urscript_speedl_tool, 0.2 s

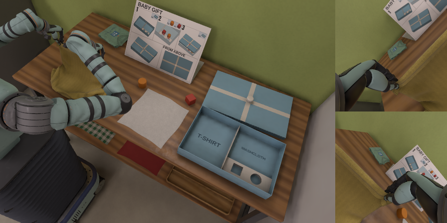R -271 833 835, 0 100 0, 47 0 88, 0, tips 11 32 104, 18 41 105, 3 42 105. L -473 835 942, 0 100 -1, -47 -1 -88, 0, tips 13 -31 106, 18 -42 105, 4 -41 105. Base. Camera 994, 5 83 55, 100 -7 0

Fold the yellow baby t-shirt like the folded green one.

speedl(in_tool([-0.003, 0.029, 0.024, 0.00, 0.00, 0.00]), a=5) # right
rq_move(255) # right
set_thumb([0.000, 0.000, 0.000]) # right
set_index([0.000, 0.000, 0.000]) # right
set_middle([0.000, 0.000, 0.000]) # right
speedl(in_tool([-0.002, -0.021, 0.027, 0.00, 0.00, 0.00]), a=5) # left
rq_move(255) # left
set_thumb([0.000, 0.000, 0.000]) # left
set_index([0.000, 0.000, 0.000]) # left
set_middle([0.000, 0.000, 0.000]) # left
set_base([0.000, 0.000, 0.00])
